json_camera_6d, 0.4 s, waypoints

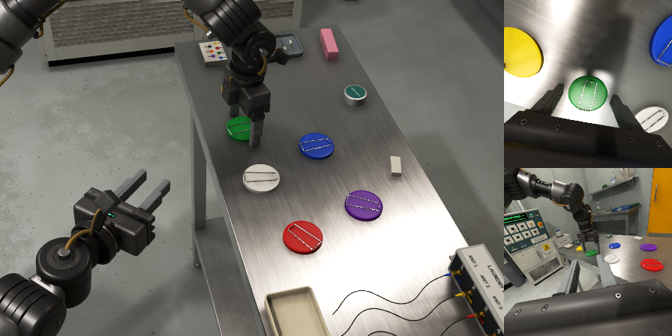R -155 24 1053, 46 -56 69, 88 37 -29, 33. L -16 -87 1364, -6 68 73, 44 67 -60, 86. Camera 948, 5 -68 -73
{"right": {"position": [-0.155, 0.024, 1.053], "rotation": [0.092, -0.741, -0.665, 0.883, 0.369, -0.289], "gripper": 0.033}, "left": {"position": [-0.016, -0.087, 1.364], "rotation": [0.896, -0.286, 0.341, 0.441, 0.671, -0.597], "gripper": 0.086}}

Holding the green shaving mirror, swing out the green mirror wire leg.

{"right": {"position": [-0.155, 0.024, 1.053], "rotation": [0.092, -0.741, -0.665, 0.884, 0.369, -0.288], "gripper": 0.033}, "left": {"position": [-0.016, -0.086, 1.365], "rotation": [0.896, -0.287, 0.340, 0.441, 0.670, -0.598], "gripper": 0.046}}
